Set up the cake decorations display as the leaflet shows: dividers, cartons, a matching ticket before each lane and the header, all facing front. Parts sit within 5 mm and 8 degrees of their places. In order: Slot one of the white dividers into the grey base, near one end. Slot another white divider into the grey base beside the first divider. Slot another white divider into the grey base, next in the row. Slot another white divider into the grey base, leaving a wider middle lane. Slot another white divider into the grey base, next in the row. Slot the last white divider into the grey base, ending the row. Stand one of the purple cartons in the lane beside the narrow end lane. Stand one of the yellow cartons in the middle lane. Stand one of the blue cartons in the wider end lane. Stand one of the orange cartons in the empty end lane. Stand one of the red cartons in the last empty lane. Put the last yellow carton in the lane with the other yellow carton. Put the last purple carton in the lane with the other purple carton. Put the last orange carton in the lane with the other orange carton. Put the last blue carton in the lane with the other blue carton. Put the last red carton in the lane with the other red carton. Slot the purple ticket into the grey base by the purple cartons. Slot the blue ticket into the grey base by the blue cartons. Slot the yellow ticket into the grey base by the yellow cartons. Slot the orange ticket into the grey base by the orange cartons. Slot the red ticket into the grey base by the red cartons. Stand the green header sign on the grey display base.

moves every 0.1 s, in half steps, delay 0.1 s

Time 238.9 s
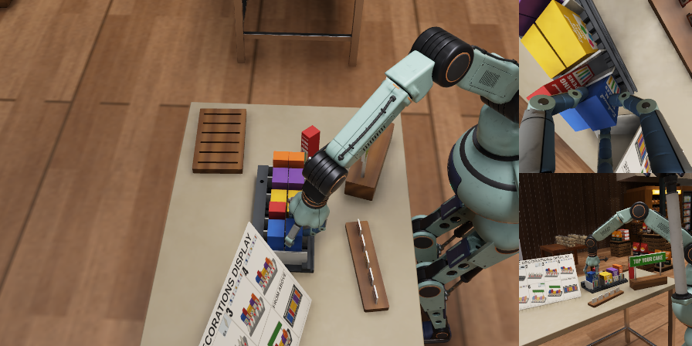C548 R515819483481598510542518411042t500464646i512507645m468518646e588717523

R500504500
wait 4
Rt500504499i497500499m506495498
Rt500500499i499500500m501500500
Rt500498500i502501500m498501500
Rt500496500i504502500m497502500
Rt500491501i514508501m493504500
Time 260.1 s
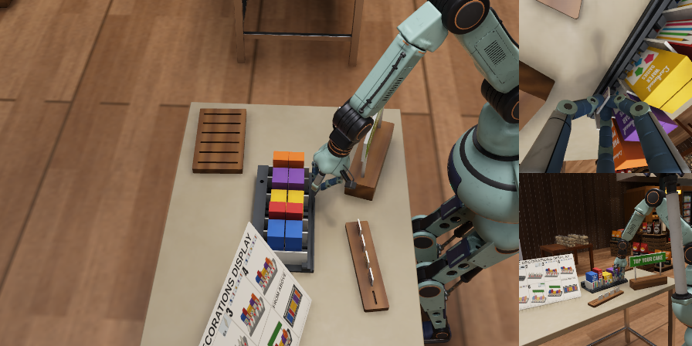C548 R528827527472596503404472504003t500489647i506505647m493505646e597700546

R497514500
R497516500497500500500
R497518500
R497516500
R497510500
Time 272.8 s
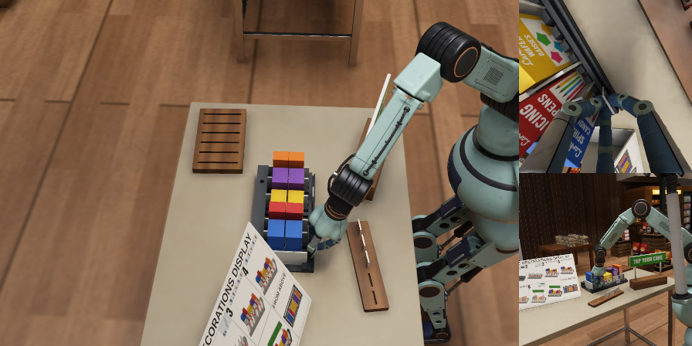C548 R524832482471596504544517412002t500493647i511506647m493504647e591715522

R499506501
hold
hold
hold
R503500500t500502499i498498499m502499499
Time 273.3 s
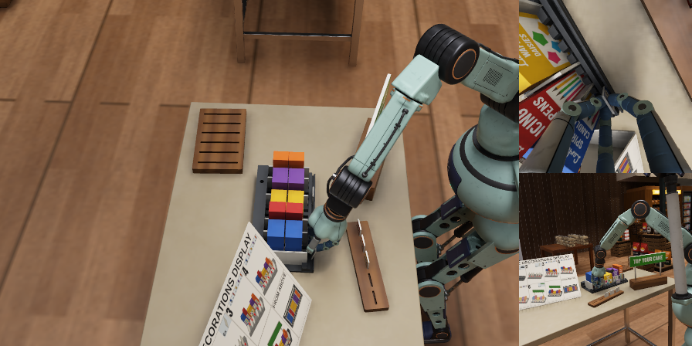C548 R524833483471596504544516412002t500493647i511506647m493504647e591715522

Rt500501500i499500500m501500500
R503500500t500498500i502501500m498501500
R503498500t500496500i504502500m496502500
R503492500497500500500t500492499i505502499m495503499
R504484498494500500500i503502499m496502500
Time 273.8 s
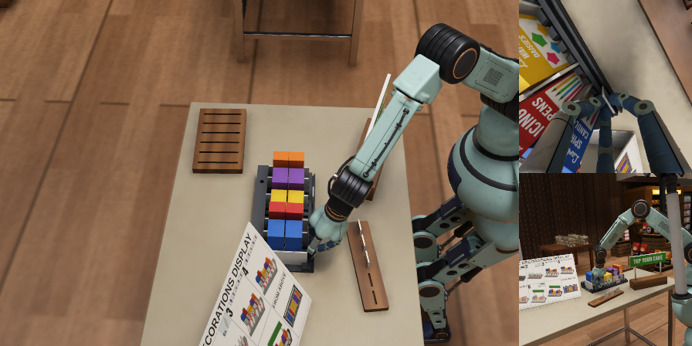C548 R524833483471596503544516412008t500491647i513508648m491505647e591714523

R511482499495502493500t500496500i499499499
R518484500499502483500
R527494500500500476500i497498500
R530508497499500475500
R518522498499500483500
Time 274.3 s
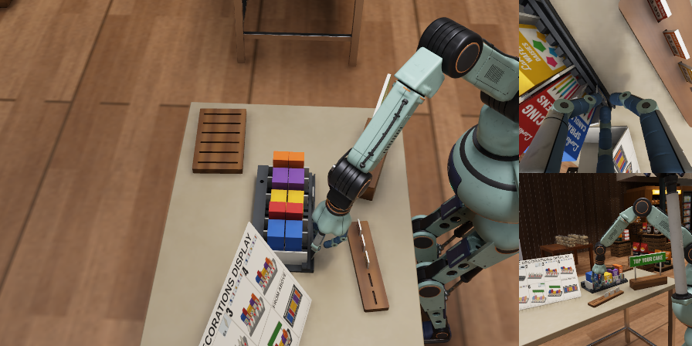C548 R529830482482598501545510411014t500485647i513508647m488507647e592713524

R504530498
R492522500
R483510501
R480502501
R483500501
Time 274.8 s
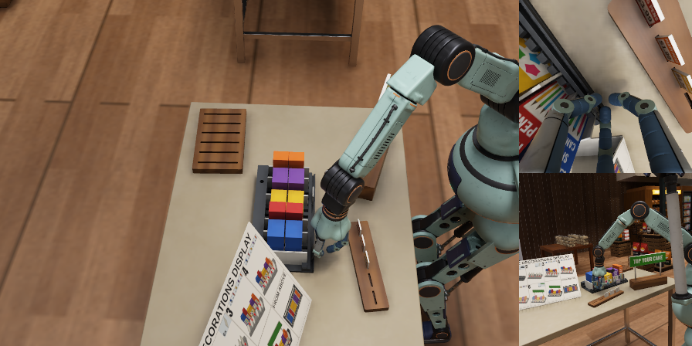C548 R529835482489599501545506411013t500485647i512507647m488507647e588717523

R489500501
R494500500
R497500500
R500496500
R510484501
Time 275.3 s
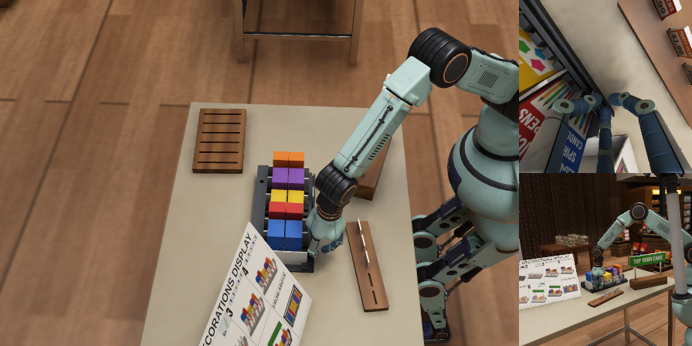C548 R527835482489599501545506411013t500485647i512507647m488507647e587718523

R520470496
R517446478
R508430461
R503452470
R500484492
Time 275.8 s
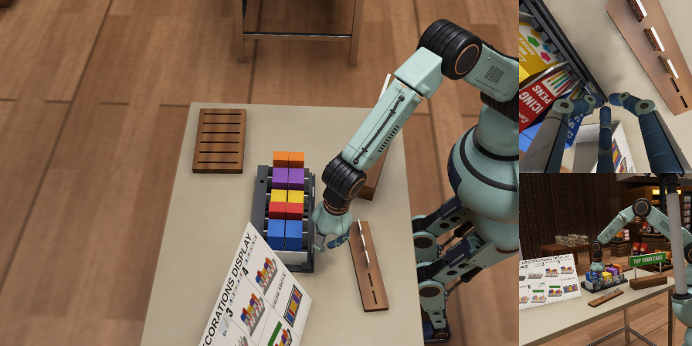C548 R530824478488599501545506411013t500485647i512507647m488507647e592713523

hold
hold
R511504499501486499500t500495500i505503500m495503500
R525506499503470497500t500493500i507504500m493504500
R542508498504448496500
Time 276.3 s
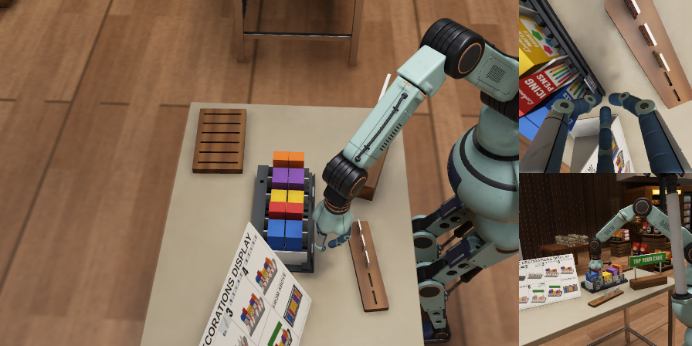C548 R532822477489599501552506415017t500483647i514508647m486508647e594712523

R556510497504428493500
R564512498505416491500
R569514498505410491500
R566512498502416491500
R562512499502420491500
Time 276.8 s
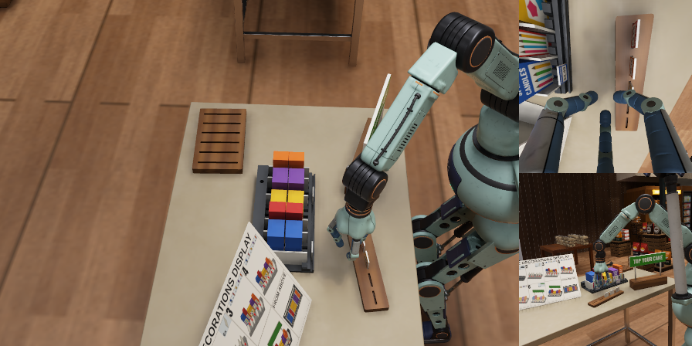C548 R548825476496600500595504471028t500478647i519511647m481511647e599707524

R547510499501438493500
R528506498501462496500
R514502499500482497500
hold
R500500500500500500500
